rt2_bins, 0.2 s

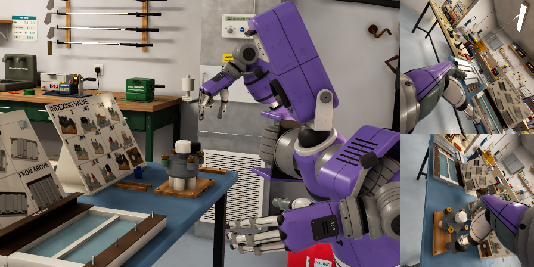R 148 -498 1119, 4 -21 -98, 98 18 0, 34, tips 15 13 124, 15 81 126, 6 43 74, -10 41 66. L 421 284 1081, 33 -93 -18, -92 -36 17, 96, tips 15 12 123, 21 -106 124, 4 -106 125, -13 -107 122. Base. Camera 853 1019 1373, -40 -90 -18, -92 40 3

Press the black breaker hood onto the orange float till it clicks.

1 128 128 128 128 128 128 163 128 128 128 128 128 128 128 128 128 128 128 128 128 128 128 128 128 128 0 128 128 128 128 128 128 128 128 128 128 128 128 128 128 128
